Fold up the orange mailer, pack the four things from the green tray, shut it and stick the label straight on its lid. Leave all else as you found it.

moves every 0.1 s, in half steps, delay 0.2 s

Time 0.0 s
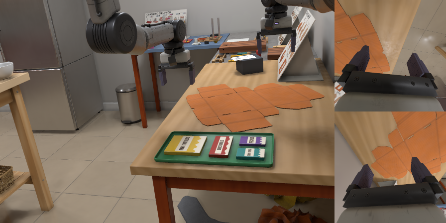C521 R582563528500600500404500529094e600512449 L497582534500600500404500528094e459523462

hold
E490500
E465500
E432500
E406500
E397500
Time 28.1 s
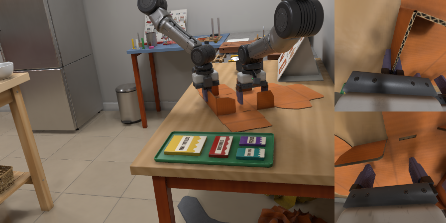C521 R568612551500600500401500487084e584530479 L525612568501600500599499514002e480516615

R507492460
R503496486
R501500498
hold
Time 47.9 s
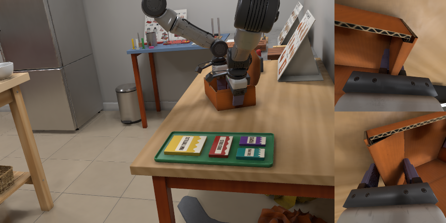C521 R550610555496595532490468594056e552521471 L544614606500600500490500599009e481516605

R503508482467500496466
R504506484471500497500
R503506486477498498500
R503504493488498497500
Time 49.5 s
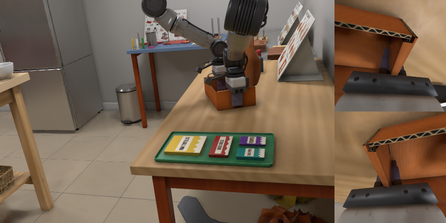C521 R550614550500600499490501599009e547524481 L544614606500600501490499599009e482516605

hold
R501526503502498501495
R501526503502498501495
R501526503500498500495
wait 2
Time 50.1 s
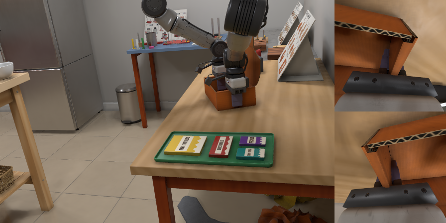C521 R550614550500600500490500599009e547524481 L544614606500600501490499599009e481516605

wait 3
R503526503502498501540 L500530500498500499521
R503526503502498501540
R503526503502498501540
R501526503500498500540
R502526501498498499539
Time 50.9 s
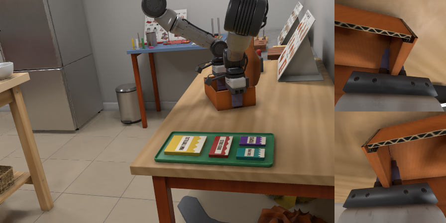C521 R550614550500600500490500599014e547524481 L544614606500600500490500599009e481516606

hold
hold
hold
hold
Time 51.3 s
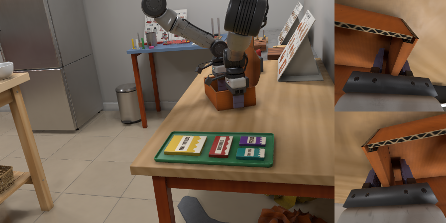C521 R550614550500600500490500599049e547524481 L544614606501600500490500599030e481516606

hold
R502514501 L499518502
R502478501 L499488502
R501434496 L500454500
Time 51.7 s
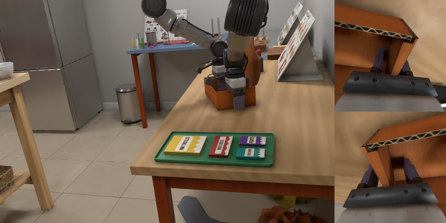C521 R550614550500600500490500599062e547524481 L545614606501600500490500599030e481516606

R500394485e486466447 L499418497e468464483
R497392458500502500500e491456430 L493404502e460456487
R498428418500508500500 L485410518
R496468385500514500500 L471430540
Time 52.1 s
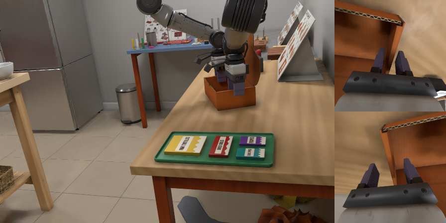C521 R550598548500600500489500599062e545521475 L544602606500600500490500599030e477512604

R495496369500516500500 L454464562
R494512367500516500500e526430407 L443492574
R492518368500516500500e530430417 L444502577
R490518367500516500500e526430429 L457502560
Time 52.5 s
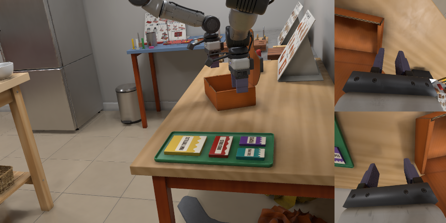C521 R550592524500600499499501600062e545508455 L537590616500600500490500599030e467503609

R485518368500516500500e522432438 L477502532
R485518368500516500500
R485516368500516500500e528442455
R483518369501516498500e550456460
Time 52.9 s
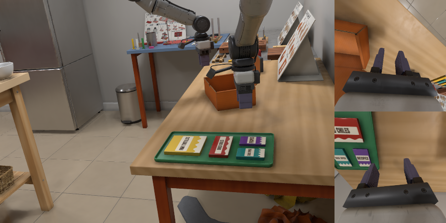C521 R547595495500600500511500599062e551493439 L529590627500600500490500599030e462498620

R485520369500518500500e563470467
R486524376500518500500e552482477
R487536401500514500500e517498494
R488542431500508500500
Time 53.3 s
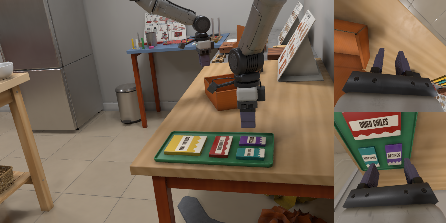C521 R544599467500600500524500597062e560483430 L530590626500600500490500599030e462498619

R493526467
R499508491
hold
hold
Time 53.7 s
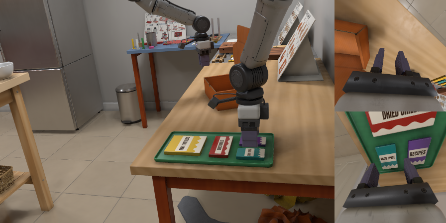C521 R542605455500600501529499596062e561483430 L530590627500600500490500599030e462498619

hold
hold
R500502500 L500502500
R500504500
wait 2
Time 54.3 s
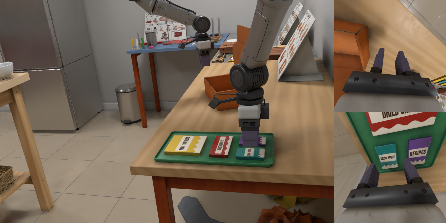C521 R542605455500600500529500596062e561483430 L530590626500600500490500599030e462498619

hold
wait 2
R498520495500502500500
R497538492
R497544497
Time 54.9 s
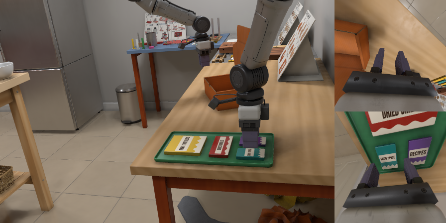C521 R542606455500600500529500596062e561483430 L530590626500600500490500599030e462498619

R501540498
R501530498
R500518500
hold
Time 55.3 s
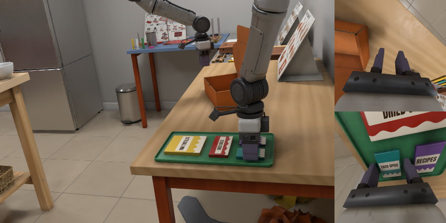C521 R542615454500600500530500596062e557490435 L530590626500600500490500599030e462498619

R500502500
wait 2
R500502500500500500460
R500502500500500500460
R500502500500500500460
hold
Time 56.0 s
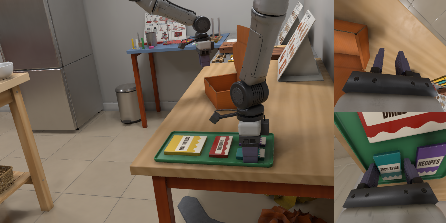C521 R542616454500600500529500596062e556491436 L530590626500600500490500599030e462498619

R499502502500500500460
R499502502500500500460
R500502500500500500490
R500502500500500500490
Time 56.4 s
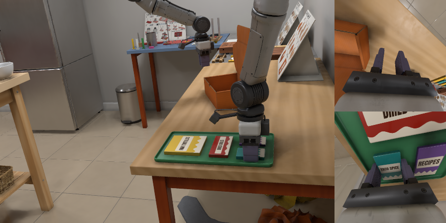C521 R542616454500600500529500596049e557491436 L530590626500600500490500599030e462498619

R500486500500500500490
R500456500
R501430513e529450464
R505414541500496500500
R511424577500490500500
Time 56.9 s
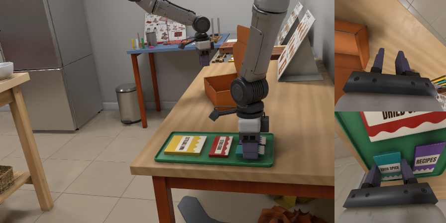C521 R542612454500600500529500596049e558488434 L530590627500600500490500599030e462498619

R513452608500484500500
R516476629500482500500
R518488636500482500500e499554530
R517490633502482501500e494562536
